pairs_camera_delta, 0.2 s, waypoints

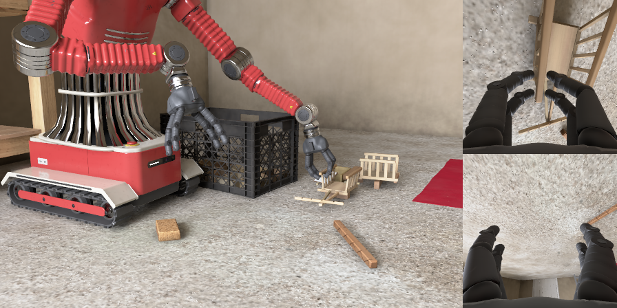R -85 -24 1142, 28 95 -16, 78 -13 61, 126, tips 18 -74 147, 18 74 147, -18 74 147, -18 -74 147. L 345 76 1705, 28 95 12, 84 -19 -51, 19, tips 18 18 146, 18 -17 147, -18 -17 146, -18 17 147. Camera 511, -1 -98 -20

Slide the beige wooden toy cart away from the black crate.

R: ring ring_x=+0 ring_y=+0 ring_z=+0 | L: position x=+0 y=-2 z=+0 grip=-1 thumb thumb_x=+0 thumb_y=+0 thumb_z=+0 index index_x=+0 index_y=+0 index_z=+0 middle middle_x=+0 middle_y=+0 middle_z=+0 ring ring_x=+0 ring_y=+1 ring_z=+0
